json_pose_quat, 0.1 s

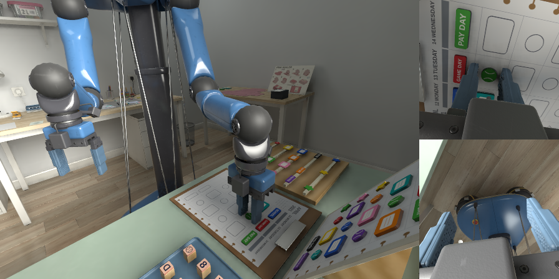R 500 -27 117, 0 0 -100, 0 -100 0, 94. L 557 399 18, 0 0 -100, -71 -71 0, 29. Base. Camera 936 339 362, -93 -6 -37, -5 100 -5
{"right": {"position": [0.500, -0.027, 0.117], "rotation": [0.000, 1.000, 0.000, 0.000], "gripper": 0.094}, "left": {"position": [0.557, 0.399, 0.018], "rotation": [0.000, -0.924, 0.383, 0.001], "gripper": 0.029}, "base": [0.000, 0.000, 0.000]}

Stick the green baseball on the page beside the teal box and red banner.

{"left": {"gripper": 0.034}}
